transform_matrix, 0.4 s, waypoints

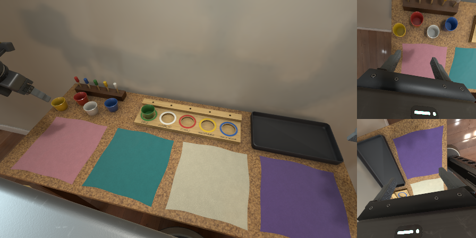R 400 -330 1093, 0 0 -100, -100 -1 0, 110. L 410 605 1044, 36 2 -93, -8 -100 -5, 78. Base. Head 16 51. Camera 123 21 1447, 61 17 -78, 27 -96 0
right matrix: 0.008 -1.000 0.004 0.400 -1.000 -0.008 -0.003 -0.330 0.003 -0.004 -1.000 1.093; gripper: 0.110
left matrix: 0.929 -0.082 0.360 0.410 -0.096 -0.995 0.021 0.605 0.356 -0.054 -0.933 1.044; gripper: 0.078
base: 0.000 0.000 0.000
head: 0.275 0.889

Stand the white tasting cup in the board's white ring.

right matrix: 0.008 -1.000 0.004 0.400 -1.000 -0.008 -0.004 -0.330 0.004 -0.004 -1.000 1.093
left matrix: 0.937 -0.005 0.348 0.399 0.010 -0.999 -0.042 0.606 0.348 0.043 -0.936 1.003
base: 0.000 0.000 -0.001
